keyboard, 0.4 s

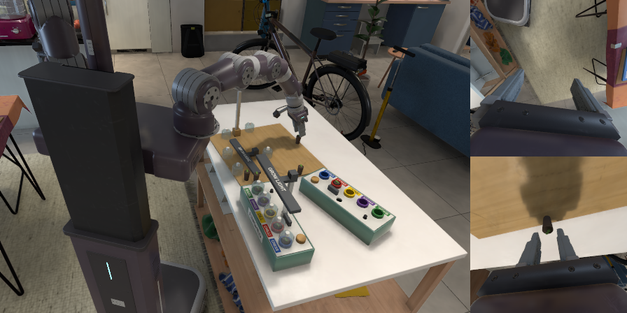R 339 730 1237, 32 94 12, -34 0 94, 34. L -656 508 1198, 0 100 0, -98 0 22, 94. Base. Camera 803, 4 58 81, 100 -6 0

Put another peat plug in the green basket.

R> f17 w1
